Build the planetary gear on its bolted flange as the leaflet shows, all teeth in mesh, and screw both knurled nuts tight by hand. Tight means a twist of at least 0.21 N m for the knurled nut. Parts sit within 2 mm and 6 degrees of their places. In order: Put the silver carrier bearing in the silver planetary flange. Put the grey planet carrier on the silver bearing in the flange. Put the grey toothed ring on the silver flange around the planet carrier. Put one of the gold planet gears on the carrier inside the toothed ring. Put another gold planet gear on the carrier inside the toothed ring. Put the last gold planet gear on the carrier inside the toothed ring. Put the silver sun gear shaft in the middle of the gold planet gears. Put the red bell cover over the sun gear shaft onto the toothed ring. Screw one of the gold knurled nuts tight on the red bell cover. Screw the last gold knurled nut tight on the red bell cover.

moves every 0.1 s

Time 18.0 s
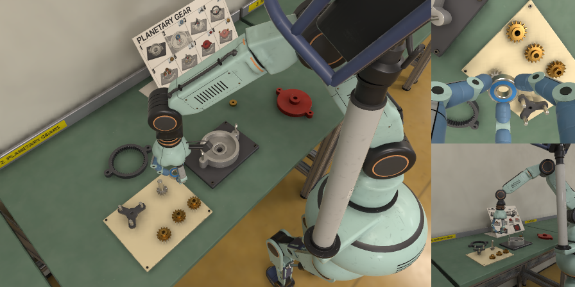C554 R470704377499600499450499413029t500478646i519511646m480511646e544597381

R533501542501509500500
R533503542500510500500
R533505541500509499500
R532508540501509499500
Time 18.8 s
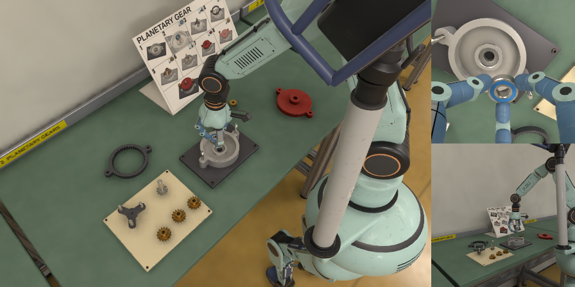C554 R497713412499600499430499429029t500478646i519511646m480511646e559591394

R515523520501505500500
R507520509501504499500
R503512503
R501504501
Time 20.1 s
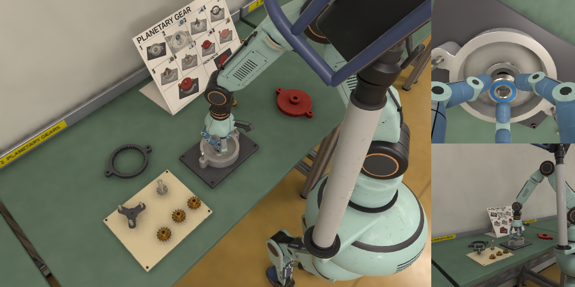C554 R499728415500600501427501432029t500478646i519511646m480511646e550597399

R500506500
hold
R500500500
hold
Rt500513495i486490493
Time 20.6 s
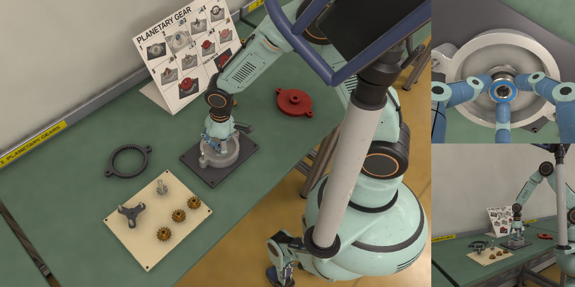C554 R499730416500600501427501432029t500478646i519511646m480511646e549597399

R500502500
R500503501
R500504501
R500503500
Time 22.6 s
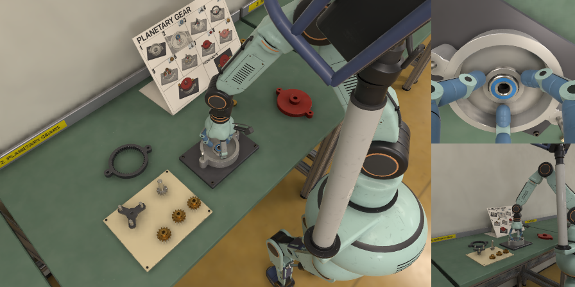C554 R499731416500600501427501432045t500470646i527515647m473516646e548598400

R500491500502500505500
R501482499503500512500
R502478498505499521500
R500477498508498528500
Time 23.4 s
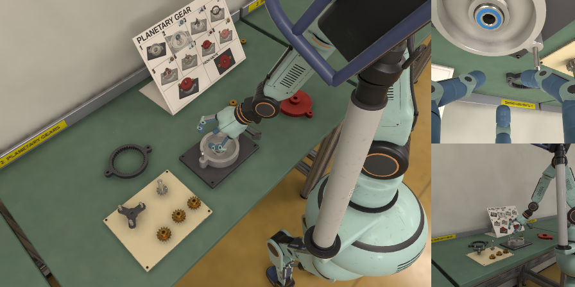C554 R490711412437576515445469422045t500470646i527515647m474515646e569586392

R460484478509488521500
R456490474508486516500
R456495471508485510500
R456499469508485506500
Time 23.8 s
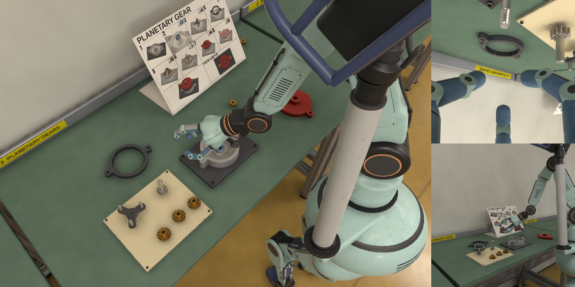C554 R471707400420560508468470410045t500470646i527515647m474516646e560590392

R457501467507485501500
R459503465507485497500
R460505463508484493500
R462507462507484489500
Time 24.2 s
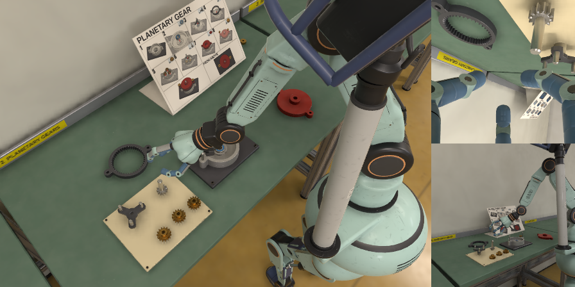C554 R454708384424565498488482402045t500470646i527515647m474516646e550594388

R463507461507484484500
R465508460508484480500
R468510460508485475500
R472511462508487472500
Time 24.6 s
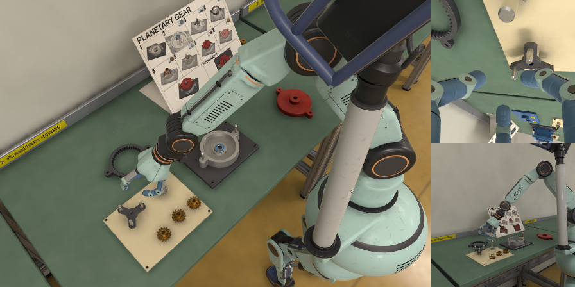C554 R441713367450586492507495400045t500470646i527515647m474516646e539600381

R477511467507489470500
R482511476507491469500
R489513484506494471500
R494513492505497476500
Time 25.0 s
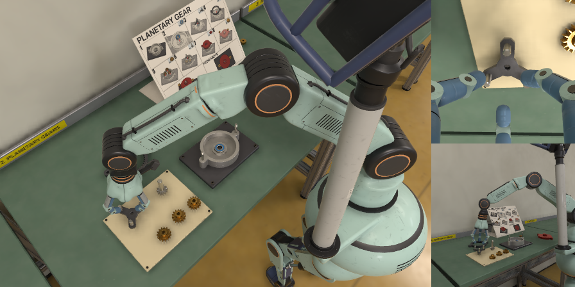C554 R436719358491600498517500402045t500470646i527515647m474516646e522618372

R498508497503498486500
hold
hold
hold
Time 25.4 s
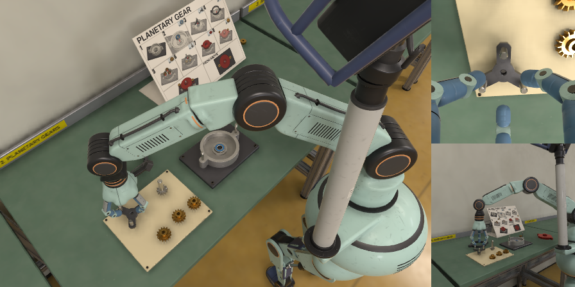C554 R436720358499600500519500402045t500470646i527515647m474516646e516626370

R499510500500501500500
R500520500
R500523500
R500522500500500499500
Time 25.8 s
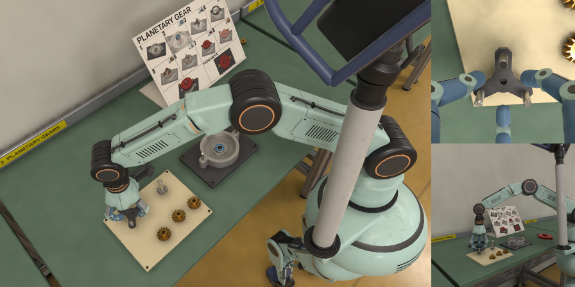C554 R436728358500600500518500402045t500470646i527515647m474516646e515629369

R500517500
R500512500
R500506500
hold
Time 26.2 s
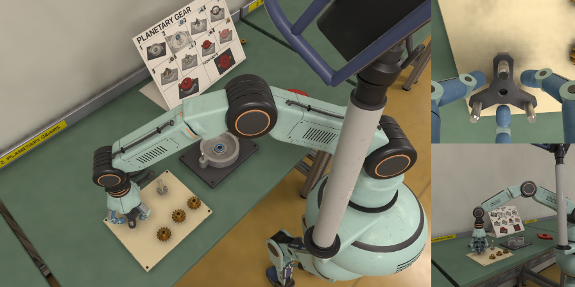C554 R436732358500600500518500402045t500470646i527515647m474516646e513632369

hold
Rt500504500i495498500m504498500
hold
Rt500504500i495498500m504498500
Rt500504500i495497500m504498500
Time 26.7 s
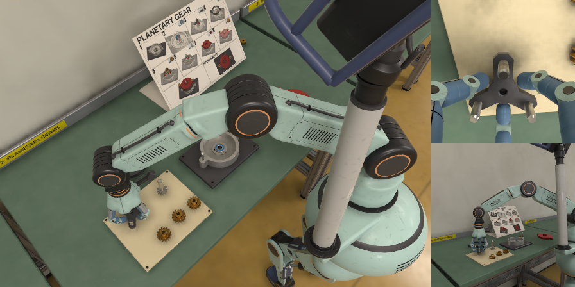C554 R436732358500600500518500402036t500474646i522513647m478513646e513632369

Rt500504500i496497500m504498500
Rt500504500i495497500m504497500
Rt500499500i500500499m501499500
Rt500505498i492495496m507496497
Rt500511495i484491492m514492493
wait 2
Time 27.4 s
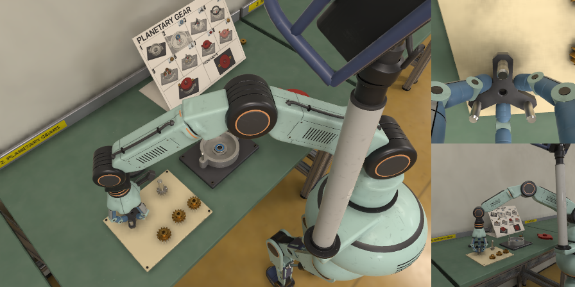C554 R436732358500600500518500402028t500477646i519511646m481511646e513632369

hold
R500493500
R500486500
R501477501500501500500
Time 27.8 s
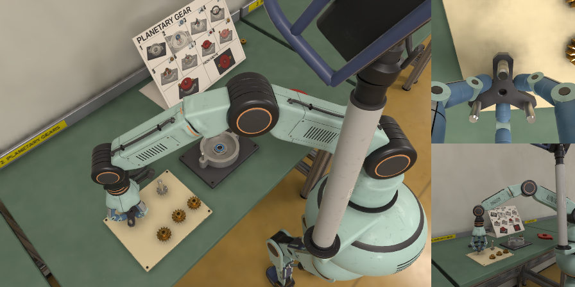C554 R436728358500600500518500402028t500477646i519511646m481511646e514631369

R504470503500502500500t500511496i485491493m514492493
R514466512500503500500t500513495i483490491m516491492
R525465521500505500500t500514494i481488490m518490490
R532471529500506500500t500515494i481488489m519490490
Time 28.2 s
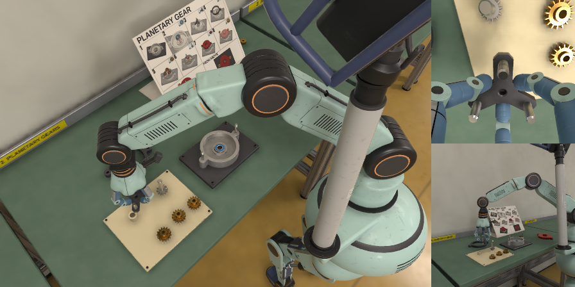C554 R443715364500600500512500401028t500478646i519511646m481511646e521619373

R536477532500506500500
R539483534500507500500t500515493
R539487534500507499500
R540489535500507499500
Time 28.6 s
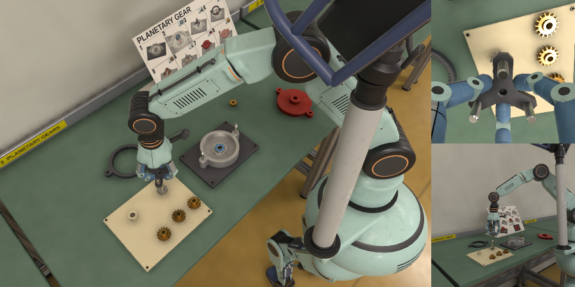C554 R459708379499600500502500400028t500478646i519511646m481511646e534605381

R540492535500507499500
R540494536500508499500
R540495536500508499500
R540498535500507499500
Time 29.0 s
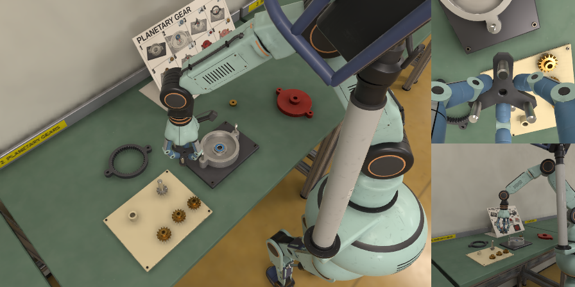C554 R476706395499600499490499400028t500478646i519511646m481511646e547596388

R541500535501507499500
R540504535501507500500
R539508535500507500500
R535516531500506499500
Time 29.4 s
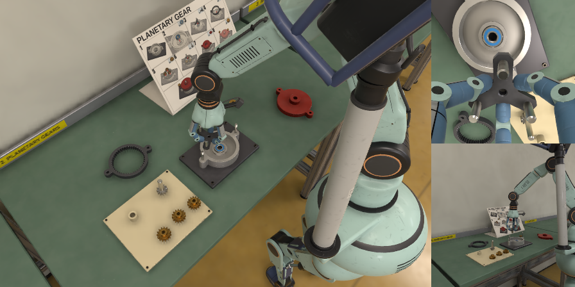C554 R493708410499600499480499402028t500478646i519511646m481511646e558591393

R528522525501505499500
R517524515501504499500
R508522507500503500500
R502513502500502500500
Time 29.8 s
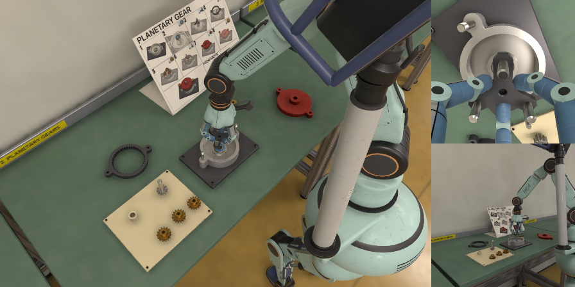C554 R499718416499600499475499403028t500478646i519511646m481511646e557592397

hold
hold
hold
R500508499501500500500
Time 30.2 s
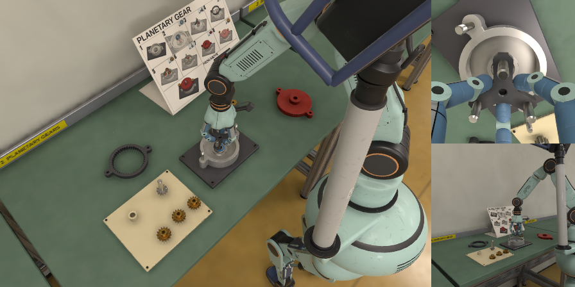C554 R499719416499600500474500403028t500478646i519511646m481511646e556593397

R500516499
R500515500
R500509500m520491490
R500506500
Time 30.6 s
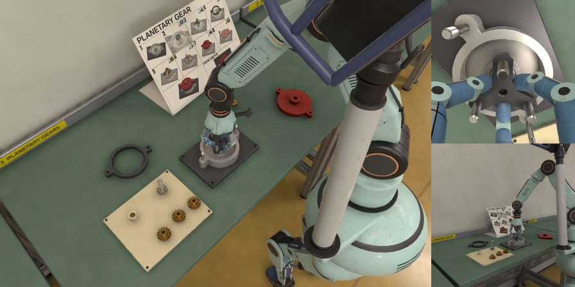C554 R499725415500600500474500403028t500478646i519511646m481512646e553595398

R500507500
R500508500
R500508500
R500508500
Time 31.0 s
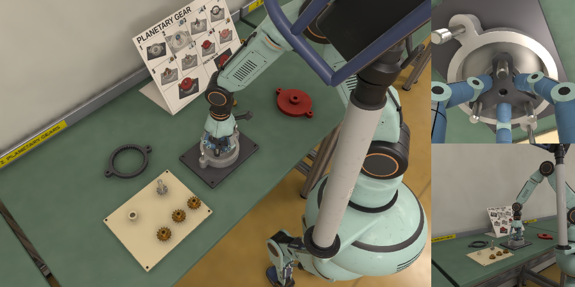C554 R499729416499600500474500403028t500478646i519511646m481512646e551597399

R500507500
R500504500
hold
hold
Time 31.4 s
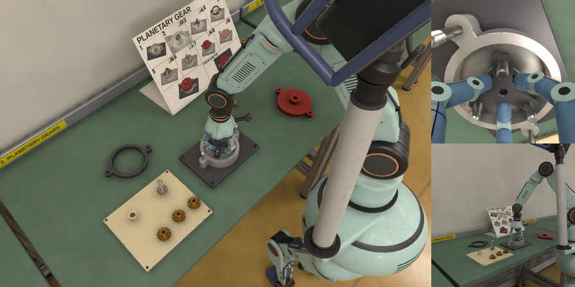C554 R499730416499600500474500403028t500478646i519511646m481512646e549598400

Rt500507497i489494496m510494496
Rt500501500i499500500m501500500
R500499500t500498500i502501500m498501500
R500497500t500496500i503502500m497502500
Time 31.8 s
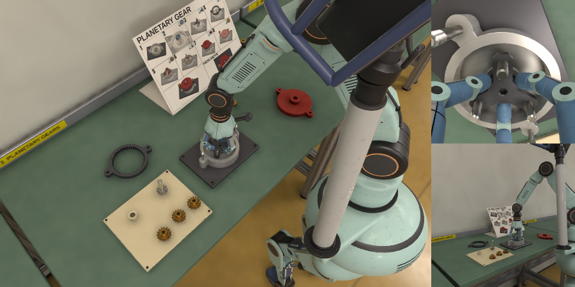C554 R499730416499600500474500403032t500476646i521512647m479513646e549597400

R500488500t500490500i510505500m491505500
R500480499501500502500t500478500i520511499m480511500
R501476499505501516500t500469500i527516499m473515500
R502474499508503530500t500465500i531518500m468518500
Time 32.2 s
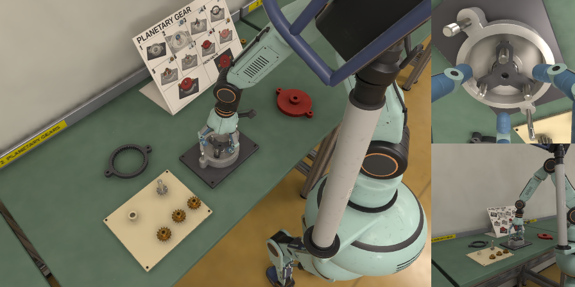C554 R499721415484599505473501404086t500448647i544525647m457525647e557592397

R501471498509503534500t500465500i531518500m469517500
R495468498509503534500t500478500
R484467498508502532500i510506499
R474467497507501531500
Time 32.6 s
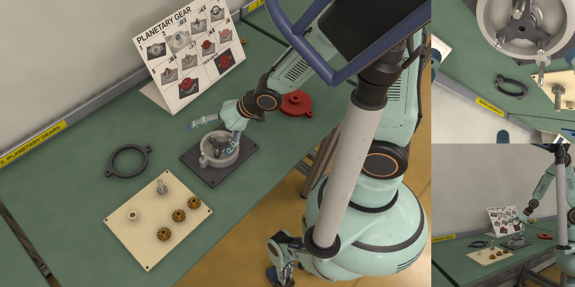C554 R493707415440578517470498405142t500420647i569540647m431540647e574584391

R463474495504500526500
R454482495502499521500
R448492495500498515500
R446499495499497509500
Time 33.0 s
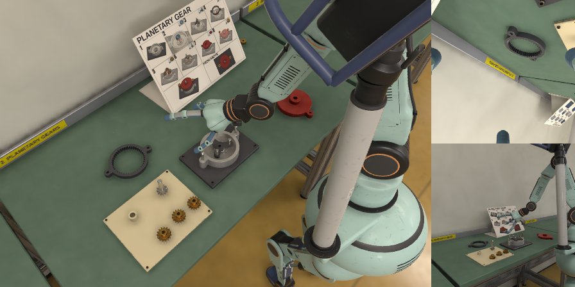C554 R473700413421558517473492404142t500420647i569540647m431540647e567587392

R445505495497497503500
R447510495496498498500
R447515495496499493500
R448518495496499489500
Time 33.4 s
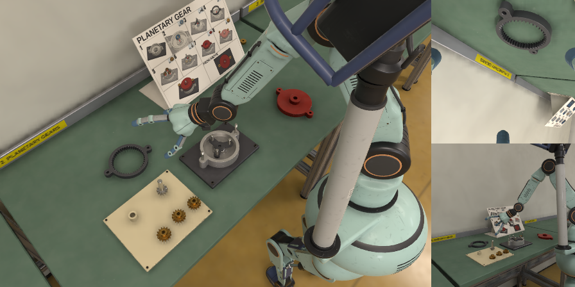C554 R450705410424563512475488404142t500420647i569540647m431540647e552594394

R448522495495499484500
R451525495494499479500
R456528495494499474500
R462530497495500470500
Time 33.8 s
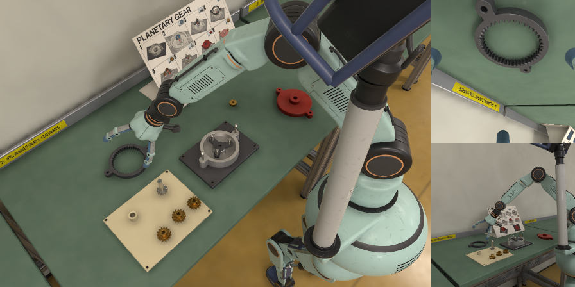C554 R431716408449586506472490405142t500420647i569540647m431540647e534607394

R472528498496501469500
R481526499496502470500
R489522500496502473500
R494519500496502477500
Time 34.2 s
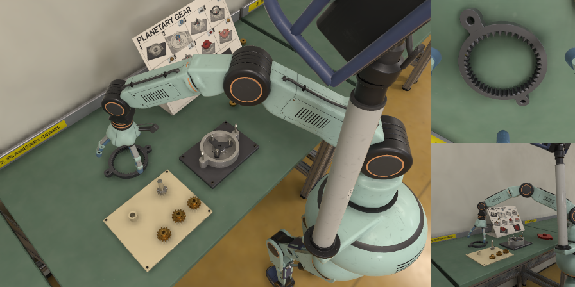C554 R425727407485599502467497406142t500420647i569540647m431540647e515634393

R498513500497502484500
hold
R500500500500500499500
hold
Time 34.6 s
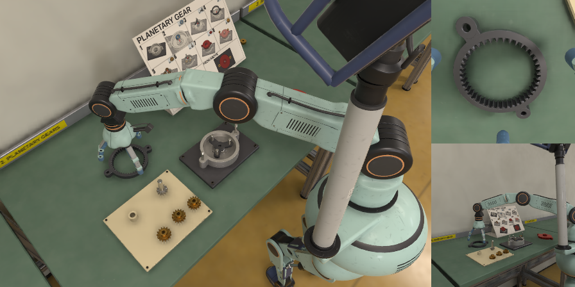C554 R425730407500600500465499406142t500420647i569540647m431540647e509648392

hold
R499504501
R498510502
R498514502
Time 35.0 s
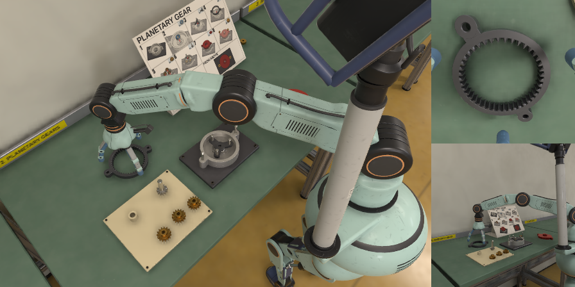C554 R425733407500600500465499406142t500420647i569540647m431540647e508650393

R499516502
R499514501
R500513500
R500508500
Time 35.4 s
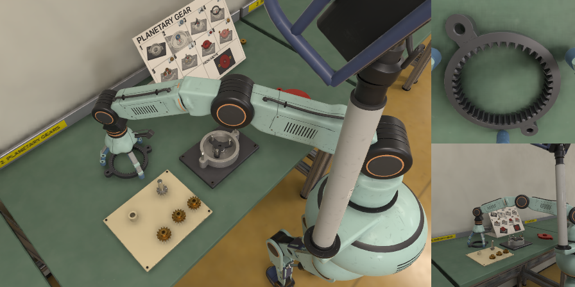C554 R424739408500600500465499406142t500420647i569540647m431540647e508654393

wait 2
Rt500501500i499500500
Rt500505500i496498500m504498500
hold
Rt500504500i497498500
Rt500503500i497498500m503498500
Ri497498500m503498500
Rt500502499i497498499m503498499
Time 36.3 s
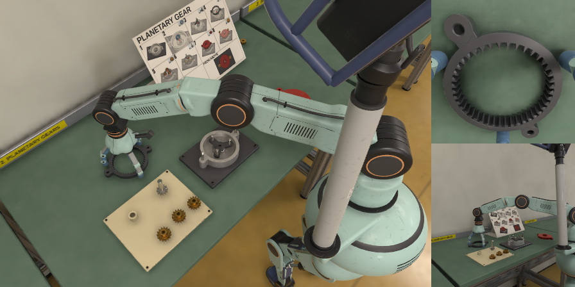C554 R424739408499600500465499406128t500428647i562536647m438536647e507654393

Rt500502499i497498499m503499499
Rt500503500i496498500m503498500
Rt500504500i500500501m500501500
Rt500502501i494497501m505497501
Rt500509502i485491502m515491502
Rt500516502i476486501m524486502
Rt500518502i474485501m526485501
Rm525486501
hold
Ri475486501m525486501
hold
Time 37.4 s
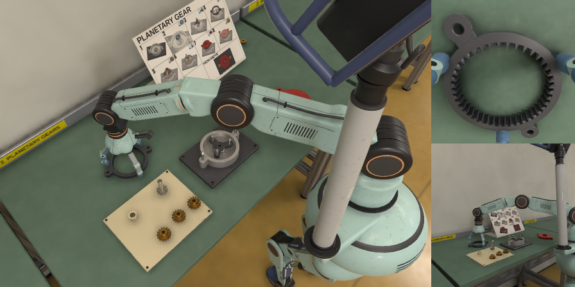C554 R424739408500600500465500406122t500430647i559534647m440534647e507654393

R500497500
R500491500
R503482501
R507474501
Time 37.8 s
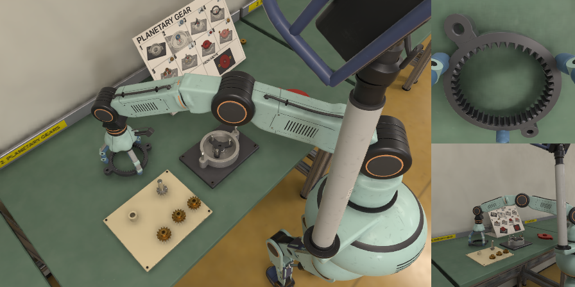C554 R425735408499600500465500406122t500430647i559534647m440534647e508652393

R516467501500499500500
R527464502500498500500
R538466503500498500500
R545472504
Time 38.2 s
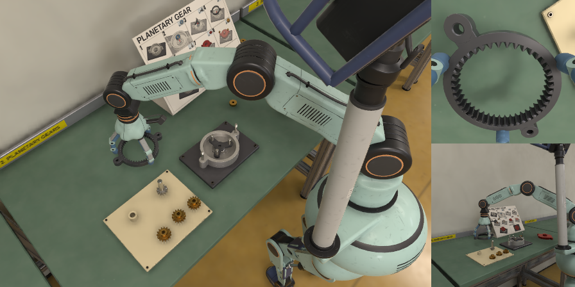C554 R438722409499600500467499406122t500430647i559534647m440534647e517630394

R548476505500498499500
R548480504
R549483504500498499500
R549485505500498499500
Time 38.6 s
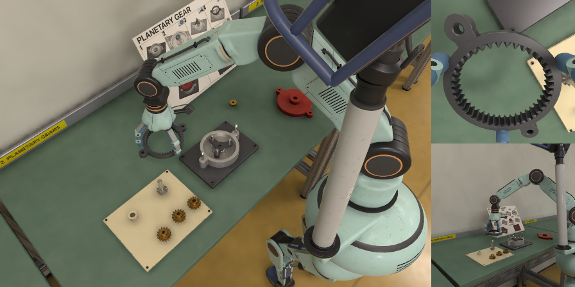C554 R458714411499600500470500405122t500430647i559534647m440534647e532611396

R551486505500498499500
R550487504500498499500
R550489504500498499500
R551491505
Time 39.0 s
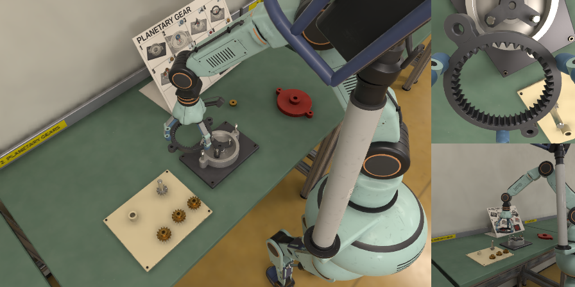C554 R480710414499600500473500404122t500430647i559534647m440534647e547597396

R549494505500499499500
R545496504500498499500
R535501503
R522506502
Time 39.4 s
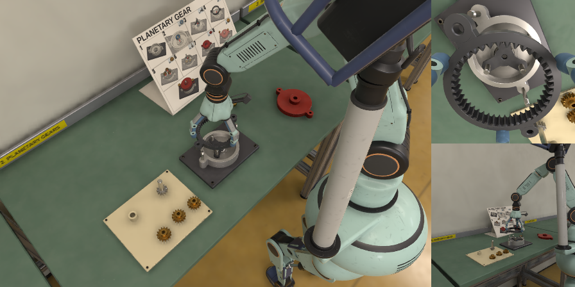C554 R498710415499600500474500403122t500430647i559534647m440534647e560590395

R511507501
hold
R501499500500499500500
hold
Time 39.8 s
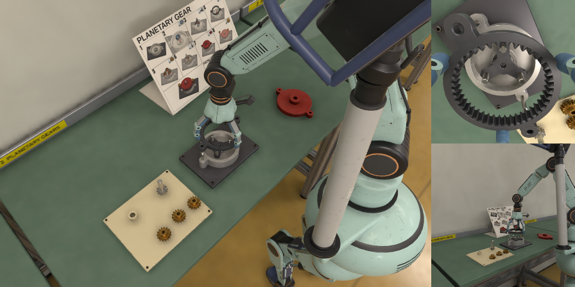C554 R499712416499600500475500403122t500430647i559534647m440534647e561590395

R500498500500500500500
hold
R499500500
R500504499
R500507499
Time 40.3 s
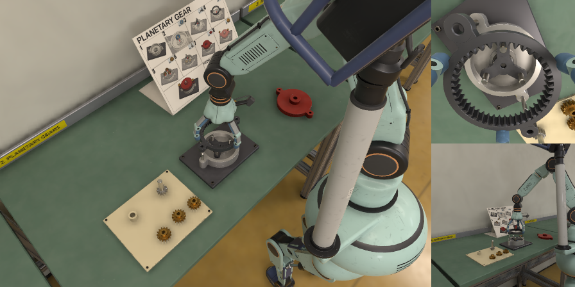C554 R499713416499600500475500403122t500430647i559534647m440534647e560591395

R500507499
R500505500
R500504500
R500503500
